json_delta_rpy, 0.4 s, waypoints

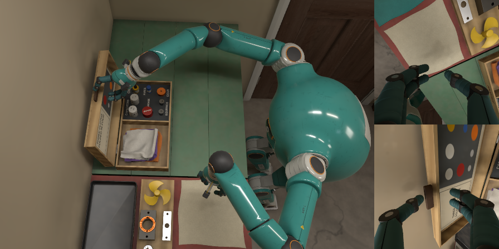R 801 -63 1018, 74 10 -67, -67 1 -74, 51, tips 0 -34 146, 12 34 147, -12 33 147. L 403 260 934, 0 1 -100, 86 -51 0, 30, tips 0 24 145, 12 -23 146, -12 -23 147. Base. Camera 539 601 2126, -3 -44 -90, -100 0 4

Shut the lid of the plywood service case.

{"right": {"position": {"x": 21.8, "y": -0.3, "z": -16.2}, "rotation": {"roll": 0.0, "pitch": 0.0, "yaw": 0.1}, "thumb": {"thumb_x": 0.0, "thumb_y": -0.3, "thumb_z": 0.0}, "index": {"index_x": 0.0, "index_y": -1.0, "index_z": 0.0}, "middle": {"middle_x": 0.0, "middle_y": -0.1, "middle_z": 0.1}}, "left": {"thumb": {"thumb_x": 0.0, "thumb_y": -0.7, "thumb_z": 0.0}, "index": {"index_x": 0.0, "index_y": -0.1, "index_z": -0.1}, "middle": {"middle_x": 0.0, "middle_y": -0.1, "middle_z": -0.1}}}
